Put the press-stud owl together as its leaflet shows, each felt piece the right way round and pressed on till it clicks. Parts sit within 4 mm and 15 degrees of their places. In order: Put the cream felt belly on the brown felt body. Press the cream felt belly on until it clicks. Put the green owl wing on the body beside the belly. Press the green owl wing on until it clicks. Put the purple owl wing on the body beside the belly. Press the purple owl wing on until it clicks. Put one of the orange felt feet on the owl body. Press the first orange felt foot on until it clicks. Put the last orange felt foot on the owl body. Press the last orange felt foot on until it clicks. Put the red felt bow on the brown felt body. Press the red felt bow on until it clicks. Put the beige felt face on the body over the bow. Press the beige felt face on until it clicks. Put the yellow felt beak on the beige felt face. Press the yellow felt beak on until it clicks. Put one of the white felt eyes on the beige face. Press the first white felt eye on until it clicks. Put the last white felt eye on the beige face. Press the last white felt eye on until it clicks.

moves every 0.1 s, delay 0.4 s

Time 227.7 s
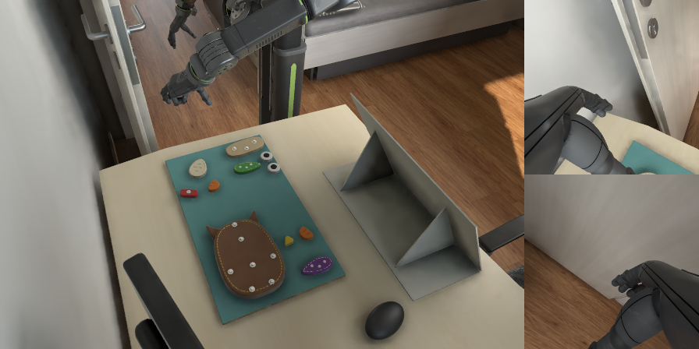C548 R413718647527596508410528466081t513490603i518589604m503590605r489590602l476588586e471621679 L453646446504597524599500485081t513511603i520411604m505410605r492466555l482467551e537581459

hold
hold
hold
hold
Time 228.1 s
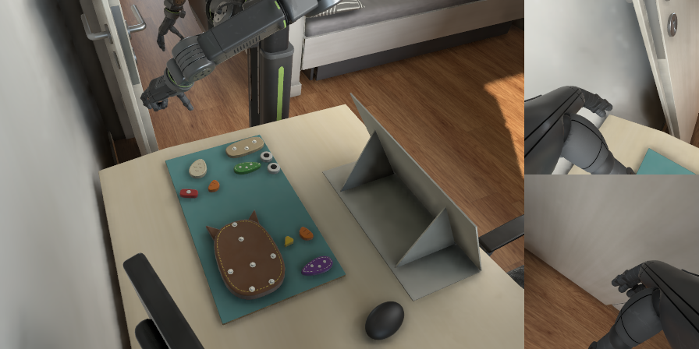C548 R402718642527596508410528466081t513490603i518589604m503590605r489590602l476588586e460621674 L442646441504597524599500485081t513511603i520411604m505410605r492466555l482467551e527581455

hold
L501503500499500500500i500502501m500501500
L509516499495499501500t500495501i500505501m500505500
L517532499491498502500i500505501
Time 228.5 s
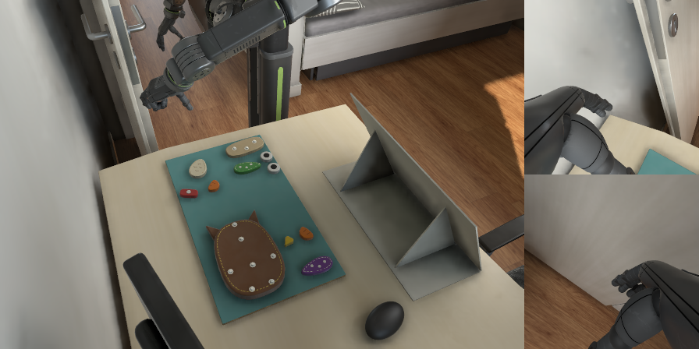C548 R402718641527596508410528466081t513490603i518589604m503590605r489590602l476588586e459621674 L442645441504597524599500485081t513511603i520411604m505410605r492466555l482467551e526581454

L522552499487498502500m500504500
L522567499486497502500t500494501i500502500l501500499
L519577500486498502500t500499500i501500500m500501500
L517580500488498501500
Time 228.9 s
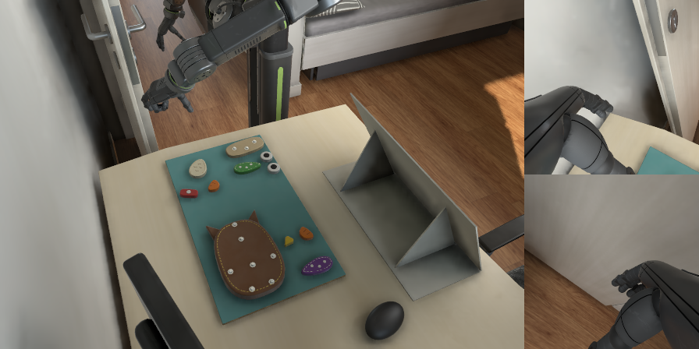C548 R402718641527596508410528466081t513490603i518589604m503590605r489590602l476588586e459621674 L443648440503598522599500485081t513508604i520415605m505413605r492466555l482467551e526581455

L513574501490499500500i500499500
L511562500493499500500
L507542501
hold
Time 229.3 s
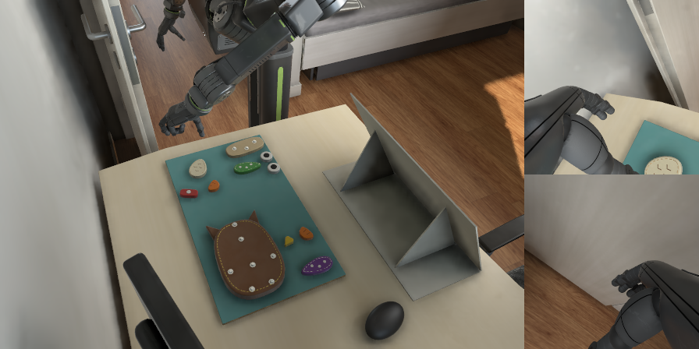C548 R402718641527596508410528466081t513490603i518589604m503590605r489590602l476588586e459621674 L449669439500600508599501488075t513503605i520417605m505416605r492466555l482467550e528583455

hold
hold
hold
hold
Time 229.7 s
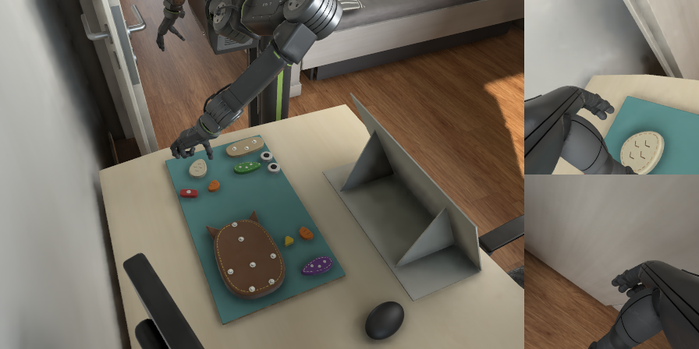C548 R402718641527596508410528466081t513490603i518589604m503590605r489590602l476588586e459621674 L452688439500600501599500489076t513505604i520416605m505416605r492466555l482467550e524589446

L500511498t500496500i500503500m500503500
L501521496500501500500t500491500i500508500m500509500
L501526496t500487500i500511500m500512500
L500524497t500488500i500511500m500512500
L501518499499501500500t500489500i500511500m500512500
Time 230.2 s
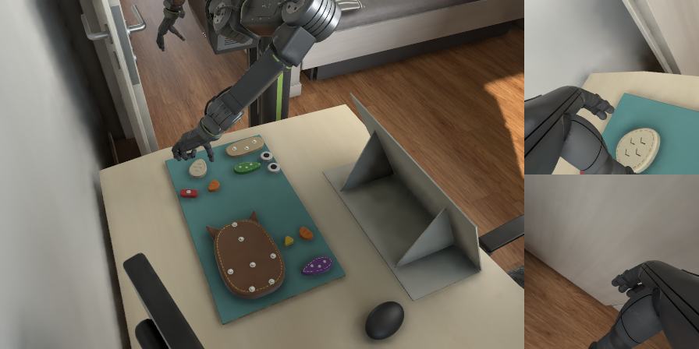C548 R402718641527596508410528466081t513490603i518589604m503590605r489590602l476588586e459621674 L453689439500600500599500489076t513505604i520416605m505416605r492466555l482467550e523590445

L501511500t500495500i500504500m500505500
L500506500t500501500i500504500m500504500
Lt500496500i500501500m500501500
Lt500490499i500504499m500504499r500500499l500500499
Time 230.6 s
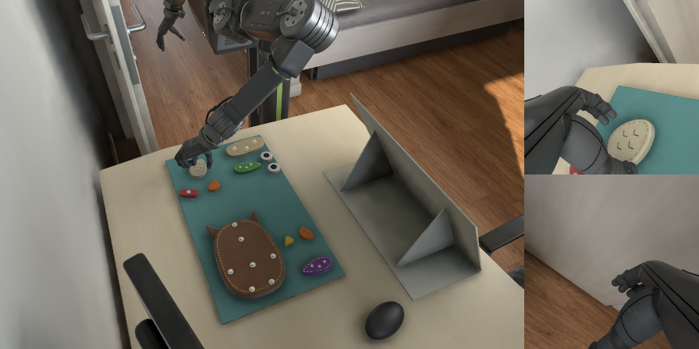C548 R402718641527596508410528466081t513490603i518589604m503590605r489590602l476588586e459621674 L453696438500600500599500488053t513493604i520427606m505428605r492466555l482467550e522596442

Lt500484498i500505499m500506499r500500497l500500498
hold
Li499507500m500507499l501500498
Lm500508498r500500498l501500498
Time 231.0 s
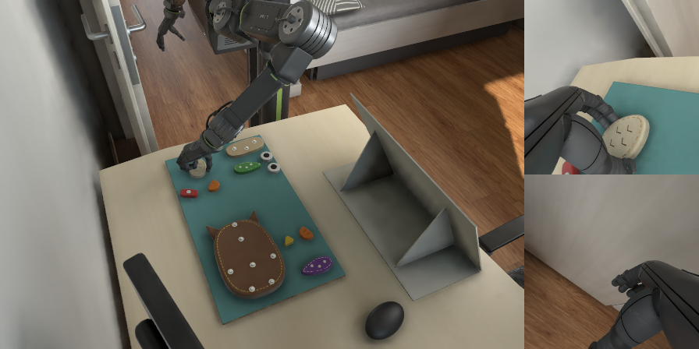C548 R402718641527596508410528466081t513490603i518589604m503590605r489590602l476588586e459621674 L453699438500600499599500487046t513490605i520432606m505432605r492466555l482467550e521598440

Lr500500498
L500498500t501487498r500500498l500500498
L500488500
L501477497t501489498i500504499m499505499r500500498l500500498e510487513
